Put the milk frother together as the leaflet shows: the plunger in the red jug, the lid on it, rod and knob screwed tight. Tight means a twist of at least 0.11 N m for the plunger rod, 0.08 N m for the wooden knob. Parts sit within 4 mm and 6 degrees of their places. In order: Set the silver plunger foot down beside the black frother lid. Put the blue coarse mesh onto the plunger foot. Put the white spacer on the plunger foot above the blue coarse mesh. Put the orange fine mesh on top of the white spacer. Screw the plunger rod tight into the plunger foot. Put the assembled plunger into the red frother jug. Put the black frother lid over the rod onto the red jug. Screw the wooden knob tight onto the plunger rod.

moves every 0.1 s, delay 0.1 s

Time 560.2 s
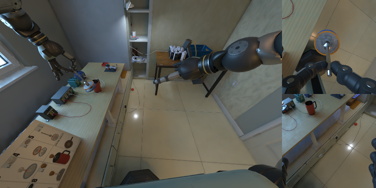C545 R531560341450562560577500564126t500425645i523574647m500574647r477574647e635536278 L407569365530595511588468534001t500511644i523423645m500491645r477416643e390506280

B560482520
B560482520
B559483520
B558483520
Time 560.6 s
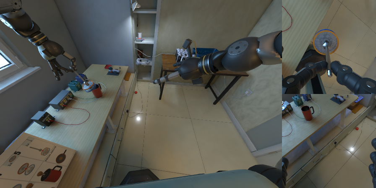C545 R531560341450562560577500564126t500425645i523574647m500574647r477574647e635536278 L407570365530595511588468534001t500511644i523423645m500491645r477416643e390506280

B557483519
B556483518
B555484518
B553484517
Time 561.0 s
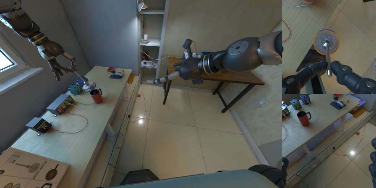C545 R531560341450562560577500564126t500425645i523574647m500574647r477574647e635536278 L407569365530595511588468534001t500511644i523423645m500491645r477416643e390506280

B552484517
B549485517
B546487516
B544487514
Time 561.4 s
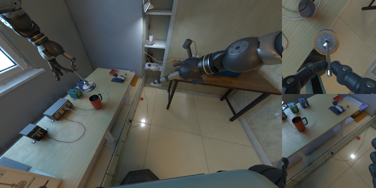C546 R531560341450562560577500564126t500425645i523574647m500574647r477574647e635536278 L407569365530595511588468534001t500511644i523423645m500491645r477416643e389506280

B542487514
B539488513
B536489512
B532490510
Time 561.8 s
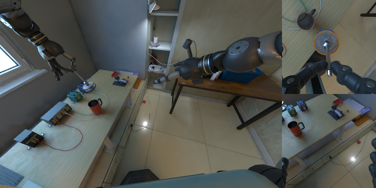C545 R531560341450562560577500564126t500425645i523574647m500574647r477574647e635536278 L407569365530595511588468534001t500511644i523423645m500491645r477416643e390506280

B529491510
B526492509
B522494507
B519495506
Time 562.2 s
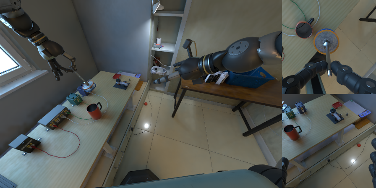C546 R531560341450562560577500564126t500425645i523574647m500574647r477574647e635536277 L407569365530595511588468534001t500511644i523423645m500491645r477416643e389506279

B515495505
B511496504
B507498503
B504499501
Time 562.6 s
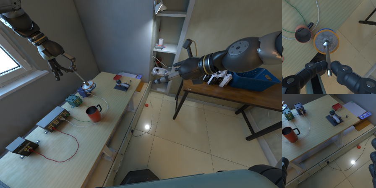C546 R531560341450562560577500564126t500425645i523574647m500574647r477574647e635536277 L407570365530595511588468534001t500511644i523423645m500491645r477416643e390506279

hold
hold
hold
hold
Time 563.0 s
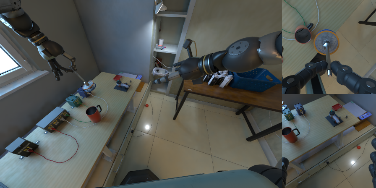C545 R531560341450562560577500564126t500425645i523574647m500574647r477574647e635536278 L407569365530595511588468534001t500511644i523423645m500491645r477416643e390506280

hold
hold
hold
hold
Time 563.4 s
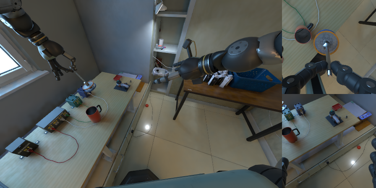C545 R531560341450562560577500564126t500425645i523574647m500574647r477574647e635536278 L407569365530595511588468534001t500511644i523423645m500491645r477415643e390506280

hold
L501511498
L503524497
L504537497
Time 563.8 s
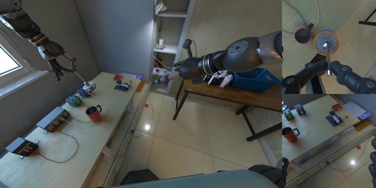C545 R531560341450562560577500564126t500425645i523574647m500574647r477574647e635536278 L407571365530595511588468534001t500511644i523423645m500491645r477415643e388507280

L504543497
L504548496
L505547496
L506544496
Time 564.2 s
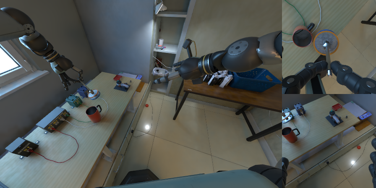C545 R531560341450562560577500564126t500425645i523574647m500574647r477574647e635536278 L409590364530595511588468534001t500511644i523423645m500491645r477415643e381516279

L505538497501501500500
L503528497
L502518498
L501508498
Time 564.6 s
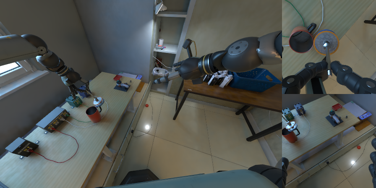C545 R531560341450562560577500564126t500425645i523574647m500574647r477574647e635536278 L411607363530595511589468533001t500511644i523423645m500491645r477415643e377525280

hold
hold
hold
hold
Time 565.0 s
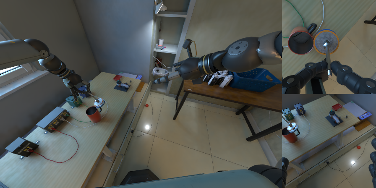C545 R531560341450562560577500564126t500425645i523574647m500574647r477574647e635536278 L411610363530595511589468533001t500511644i523423645m500491645r477415643e377526280

hold
hold
hold
L491501491
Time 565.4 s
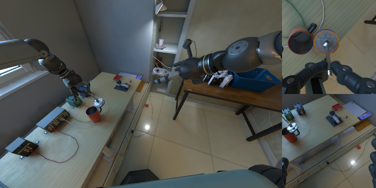C545 R531560341450562560577500564126t500425645i523574647m500574647r477574647e635536278 L411610363530595511589468533001t500511644i523423645m500491645r477415643e377526280

L480504483e487510488
L472505478
L470507478
L479510484
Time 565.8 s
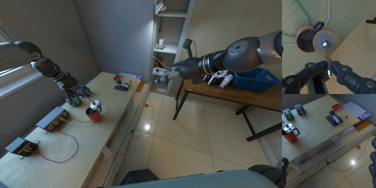C545 R531560341450562560577500564126t500425645i523574647m500574647r477574647e635536278 L404611357530595511589468533001t500510644i523423645m500491646r477415643e371529275

L489513490
L492510495
L491505496499500501500
L493501496499500502500
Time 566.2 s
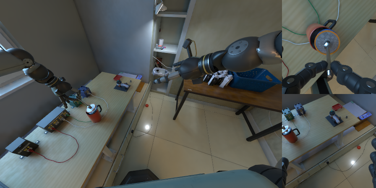C545 R531560341450562560577500564126t500425645i523574647m500574647r477574647e635536278 L397616353531595511589467533001t500510644i523422645m500491646r477415643e368532271

L498500497499500503500
L501500498499500504500
L504500500499500504500
L506500501498500506500
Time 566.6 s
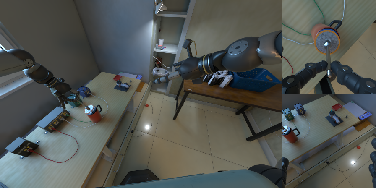C545 R531560341450562560577500564126t500425645i523574647m500574647r477574647e635536278 L395617352526596510590472533001t500510644i523422645m500491646r477415643e369531272

L508500502497500508500
L511499503496500510500
L513499503496499512500
L515499503496500512500
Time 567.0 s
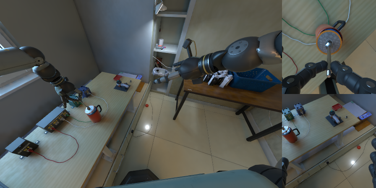C545 R531560341450562560577500564126t500425645i523574647m500574647r477574647e635536278 L398618353515599505593484534001t500510644i523422645m500491646r477415643e374529277

L515499503496500512500
L513501504495500513500e532487526
L512502504495500512500e534489527
L511501503497500510500e528495522
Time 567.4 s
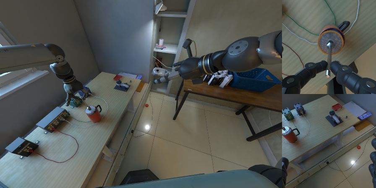C545 R531560341450562560577500564126t500425645i523574647m500574647r477574647e635536278 L403619355497600499594503535001t500510644i523422645m500491646r477415643e385524288

L508501501498500508500e521498515
hold
hold
hold
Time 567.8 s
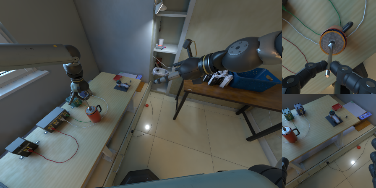C545 R531560341450562560577500564126t500425645i523574647m500574647r477574647e634536278 L406620356485599495593515534001t500510644i523422645m500491646r477415643e393522294

L500499499
hold
hold
L500500498499500501500
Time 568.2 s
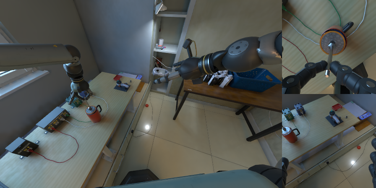C545 R531560341450562560577500564126t500425645i523574647m500574647r477574647e635536278 L406620356485599495593515534001t500510644i523422645m500491646r477415643e393522294

L500501498499500502500
L500502499499500502500
L500502499
L500502499499500502500
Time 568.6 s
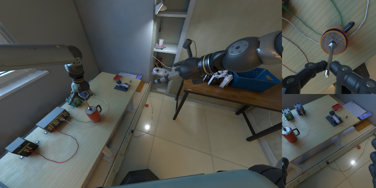C545 R531560341450562560577500564126t500425645i523574647m500574647r477574647e635536278 L406621356483598494592518534001t500510644i523422645m500491646r477415643e395522295

L500502499
L500502499500500502500
L500502499500500502500
L500502499499500502500
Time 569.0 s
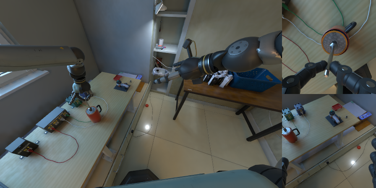C545 R531560341450562560577500564126t500425645i523574647m500574647r477574647e635536278 L406622356481598493592520534001t500510644i523422645m500491646r477415642e396523296

L500502499499500502500
L500502498499500502500
L500502498499500502500
hold
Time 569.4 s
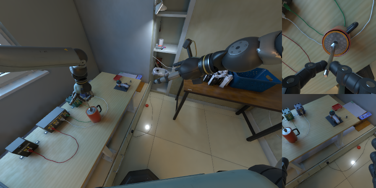C545 R531560341450562560577500564126t500425645i523574647m500574647r477574647e635536278 L406624356478597492591523533001t500510644i523422645m500491646r477415642e398524298

hold
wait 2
Lm500531481
L499499499
hold
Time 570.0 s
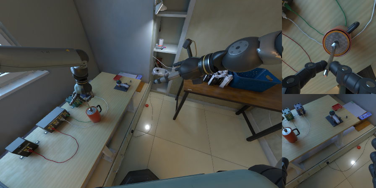C545 R531560341450562560577500564126t500425645i523574647m500574647r477574647e635536278 L406624356477597491591524533001t500510644i523422645m500491646r477415642e399524299

hold
hold
L498505497502499497500
L497513497503499493500
L495520497504500491500
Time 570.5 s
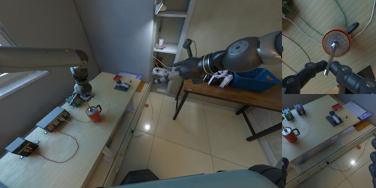C545 R531560341450562560577500564126t500425645i523574647m500574647r477574647e634536278 L406625356479597492591523534001t500510644i523422645m500491646r477415642e397525298

L495524497504500492500
L497528498503500493500
L499529498502500495500e488526499
L499525499502500497500
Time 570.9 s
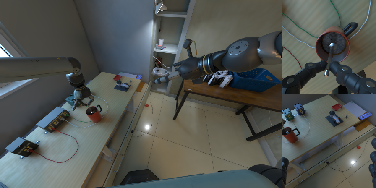C545 R531560341450562560577500564126t500425645i523574647m500574647r477574647e635536278 L405636356491600496593510535001t500510644i523422645m500491646r477415642e389531295

L499518499
L500510499
L500507498
hold
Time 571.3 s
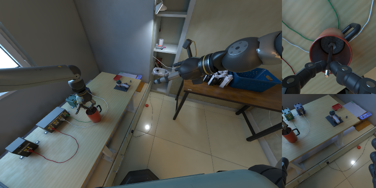C545 R531560341450562560577500564126t500425645i523574647m500574647r477574647e635536278 L405645355493600498593507535001t500510644i523422645m500491646r477415642e387538294

L500500499500500499500t500482491
hold
hold
L500501498t500486494m500524487r500498498
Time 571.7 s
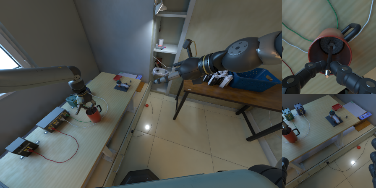C545 R531560341450562560577500564126t500425645i523574647m500574647r477574647e635537278 L405646356494600498593506535001t500510644i523422645m500491646r477414642e386539295

L500501498500501500500t500495498m500509497r500499499e500505501
Lt500500499m500500501r500499500e499509501
L499499498t500500499m500499500
L499489498t500500499
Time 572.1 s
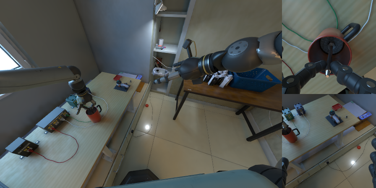C545 R531560341450562560577500564126t500425645i523574647m500574647r477574647e635536278 L405646356494600498594506534003t500511644i523422645m500490647r477417644e386540295

L498476499501499501500t500501500m500500499
L489468499505497503500t500503500i500497499m500498499r500498499
L477466499509494506500t500508501i500490495m500493500r500493495
L467468500511493508500t500511501i500486492m500490500r500490493
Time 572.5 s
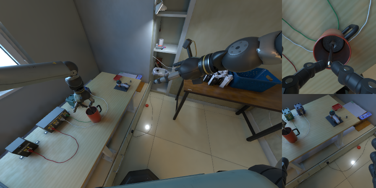C545 R531560341450562560577500564126t500425645i523574647m500574647r477574647e635536278 L402637356492600501593507537006t500513644i523422645m500488646r477414642e383536291

L463472501513492509500t500513501i500484490m500488501r500494496
L462475502514492509500t500512500i500487491m500489500r500489491
L462475502515492509500t500508500i500490492r500492494
L462474501515492509500i500493495r500494495
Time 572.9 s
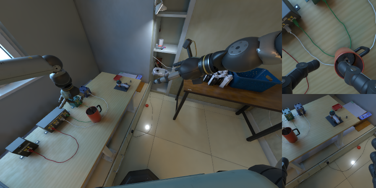C545 R531560341450562560577500564126t500425645i523574647m500574647r477574647e635537278 L387625358479596518587510549031t500525645i523405635m500476647r477405636e375531281

L463474501515492509500r500496496
L463474501516493508500r500497497
L463475502516493508500i500499499
L465478501515494507500
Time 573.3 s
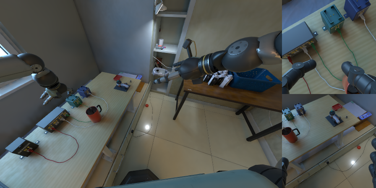C545 R531560341450562560577500564126t500425645i523574647m500574647r477574647e635537278 L370613359464586536579508560039t500529645i523398630m500472646r477399630e367531268

L469480501514495506500
L477484500511496504500e490511483
L485489500507497503500
L492494499
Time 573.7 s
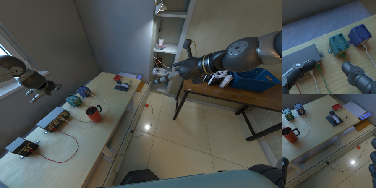C545 R531560341450562560577500564126t500425645i523574647m500574647r477574647e635537278 L357605361454574549574501567039t500529645i523397629m500472646r477398629e362535259

L498497500502500501500
hold
L501499499500500500500
L501499498
